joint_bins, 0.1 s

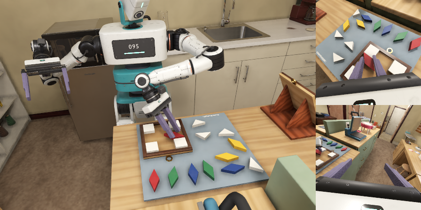R joints -7 57 46 141 -101 76 5, 433 -322 269, 84 31 -44, 40 -91 11, 128. L joints 92 21 -101 107 -114 106 136, 477 156 59, 35 45 -82, 78 -62 -1, 34. Torso joints 353. Base. Camera 1144 90 669, -82 1 -57, 5 100 -6

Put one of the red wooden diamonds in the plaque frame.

132 133 129 126 132 129 131 255 135 127 125 128 134 126 128 55 122 128 128 128
